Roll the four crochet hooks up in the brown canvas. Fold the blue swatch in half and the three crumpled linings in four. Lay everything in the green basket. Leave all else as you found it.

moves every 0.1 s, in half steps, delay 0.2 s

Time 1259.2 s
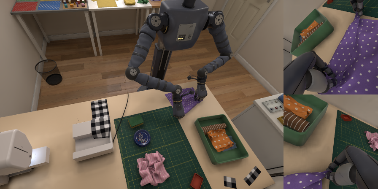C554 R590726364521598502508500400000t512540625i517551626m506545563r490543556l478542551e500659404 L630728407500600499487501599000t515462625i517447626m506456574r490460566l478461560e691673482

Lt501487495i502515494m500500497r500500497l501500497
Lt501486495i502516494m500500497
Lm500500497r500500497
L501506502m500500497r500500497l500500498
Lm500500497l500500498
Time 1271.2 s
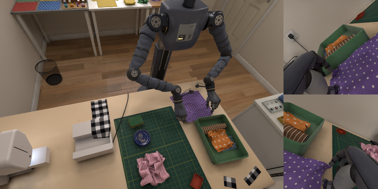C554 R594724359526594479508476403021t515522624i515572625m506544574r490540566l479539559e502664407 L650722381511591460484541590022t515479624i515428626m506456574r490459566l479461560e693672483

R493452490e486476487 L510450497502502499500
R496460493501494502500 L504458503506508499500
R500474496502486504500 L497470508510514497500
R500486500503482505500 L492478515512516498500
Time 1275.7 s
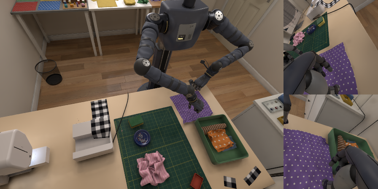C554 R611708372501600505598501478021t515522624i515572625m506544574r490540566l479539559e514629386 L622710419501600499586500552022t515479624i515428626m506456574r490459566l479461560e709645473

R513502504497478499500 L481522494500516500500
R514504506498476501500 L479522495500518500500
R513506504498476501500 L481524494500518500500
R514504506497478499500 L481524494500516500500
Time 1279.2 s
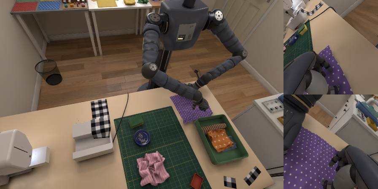C554 R619711375500600500598500522021t515522624i515572625m506544574r490540566l479539559e524636386 L610729416500600499595500531021t515479624i515428625m506456574r490459566l479461560e698655460

Lt500495500i500505500
L501504502
Lt500495500
Lt500495500i500506500
Lt500496500i500506500
Lt500495500
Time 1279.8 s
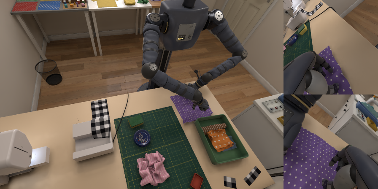C554 R619711375500600500598500522021t515522624i515572625m506544574r490540566l479539559e524636386 L610729416500600499595500531015t515474624i515431626m506456574r490459566l479461560e698655460

Lt500496500i501507500
Lt500496500i501507500
Lt500495500i501507500
Lt500495500i501507500
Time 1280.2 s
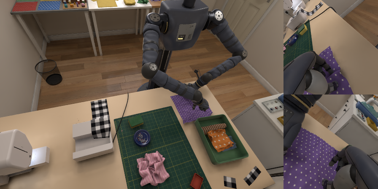C554 R619711375500600500598500522021t515522624i515572625m506544574r490540566l479539559e524636386 L609729416500600499595500531007t515469625i515437626m506456574r490459566l479461560e698655460

Lt500495500i501507500
Lt500495500i501508499
Lt499495500i501509498
Lt500495500i501508498
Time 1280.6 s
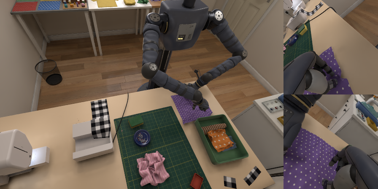C554 R619711375500600500598500522021t515522624i515572625m506544574r490540566l479539559e524636386 L609728416500600499595500531000t515464625i516443627m506456574r490459566l479461560e698655460

Lt500493499
R500500500 Lt500494498i501507498
L502504499t501490496i502512496m500500497r500500498l500499498
Lt501486495i503516494r500500497l501500497
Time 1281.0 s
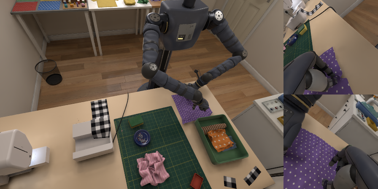C554 R619711375500600500598500522021t515522624i515572625m506544574r490540566l479539559e524636386 L610729416500600499595500531000t515461625i516446626m506456574r490459566l479461560e698655460

Lm500500497l501499497
Lm500500497r500500497l501499497
L501504502m500500497r500500497
Lm500500497l500500498
L501506502m500500497r500500497l500500498
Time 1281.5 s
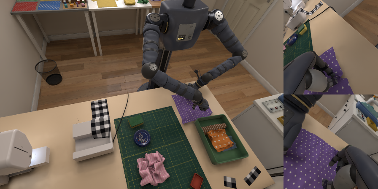C554 R619711375500600500598500522021t515522624i515572625m506544574r490540566l479539559e524636386 L610729416500600499595500531000t516461625i517447626m506456570r490459562l479460556e698655460

Lm500500497l500500498
L501504502m500500497r500499497l500499498
Lm500500497l500499498
Lr500499498
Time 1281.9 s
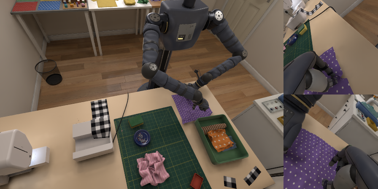C554 R619711375500600500598500522021t515522624i515572625m506544574r490540566l479539559e524636386 L610729416500600499595500531000t516461625i517447626m506456566r490459559l479460553e698655460

Lm500499498l500499498
Lr499499499
Lr499499499
L501506502
Lr500499499
L501504502
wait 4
L501506502
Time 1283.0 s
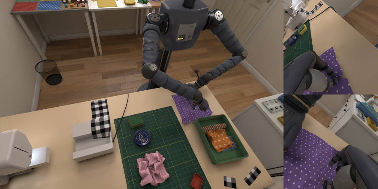C554 R619711375500600500598500522021t515522624i515572625m506544574r490540566l479539559e524636386 L610729416500600499595500531000t516461625i517447626m506455563r490457556l478458550e698655460

hold
hold
L501504502
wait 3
Lt501480492i503521491l500500501
Lt502477490i504525489
L500502504t502476490
L500500504
L499496507
L497494511
L495494516
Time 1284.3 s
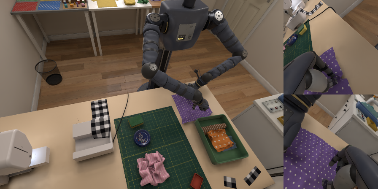C554 R619711375500600500598500522021t515522624i515572625m506544574r490540566l479539559e524636386 L610728417501600499595500531000t515462625i516448626m506455563r490457556l478458551e698655461

L492496520
L492498520
L493498522
L493498522
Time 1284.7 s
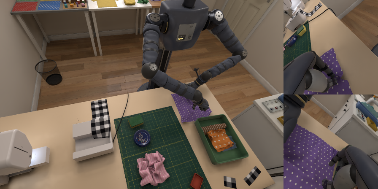C554 R619711375500600500598500522021t515522624i515572625m506544574r490540566l479539559e524636386 L609727420500600499595500531000t515462625i516448626m506455563r490457556l478458551e699655463

L493500522
L494500519
L494500514
L495500512
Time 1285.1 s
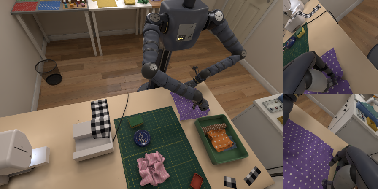C554 R619711375500600500598500522021t515522624i515572625m506544574r490540566l479539559e524636386 L607727425501600499595500531000t515462625i516448626m506455563r490457556l478458551e699657465

L497500508
hold
hold
hold
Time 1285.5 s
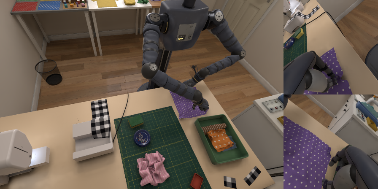C554 R619711375500600500598500522021t515522624i515572625m506544574r490540566l479539559e524636386 L607727427501600499595500531000t515462625i516448626m506455563r490457556l478458551e699657466

R500504500
R500510500
R503518501e507504501
R503522501500502500500
R504528500
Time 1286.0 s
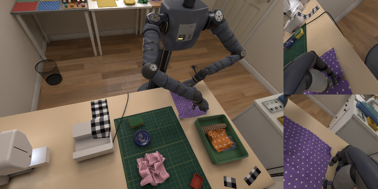C554 R619712375500600500598500522021t515522624i515572625m506544574r490540566l479539559e524637387 L607727427501600499595500531000t515462625i516448626m506455563r490457556l478458551e699657466

R504534500500502500500
R505536502500502500500
R504536500500504500500
R504532500
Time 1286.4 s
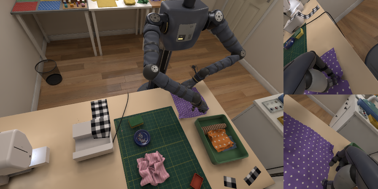C554 R620719375500600500598500520021t515522624i515572625m506544574r490540566l479539559e527641388 L607727427501600499595500531000t515462625i516448626m506455563r490457556l478458551e699657466

R504526498
R502520499
R501512502 L498500501
R501506502
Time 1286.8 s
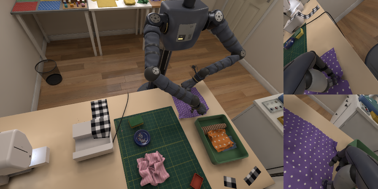C554 R620725375500600501598500519021t515522624i515572625m506544574r490540566l479539559e529644389 L607727427501600499595500531000t515462625i516448626m506455563r490457556l478458551e699657466

hold
hold
hold
hold
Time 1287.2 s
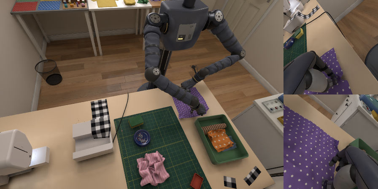C554 R621726375500600500598500519021t515522624i515572625m506544574r490540566l479539559e529645390 L606727427501600499595500531000t515462625i516448626m506455563r490457556l478458551e699658466

R500506500
R500516500
hold
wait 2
R499502498
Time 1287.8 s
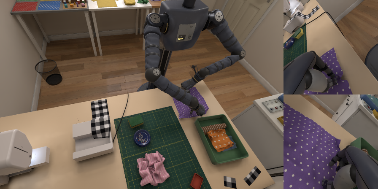C554 R621729375500600500598500519021t515522624i515572625m506544574r490540566l479539559e530647390 L606727427501600499595500531000t515462625i516448626m506455563r490457556l478458551e699658466

hold
R500502500
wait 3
R498504501
hold
hold
R500506500
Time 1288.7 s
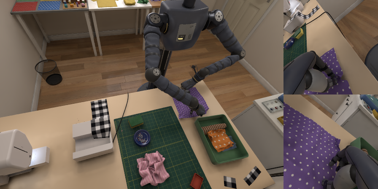C554 R621729375500600500598500519021t515522624i515572625m506544574r490540566l479539559e530647390 L606727427501600499595500531000t515462625i516448626m506455563r490457556l478458551e699658466

hold
hold
Rt499501500
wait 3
Rt500504500i500496500
Rt500505500
Ri500496500
Rt500505500i500495500
R498504501t500505500
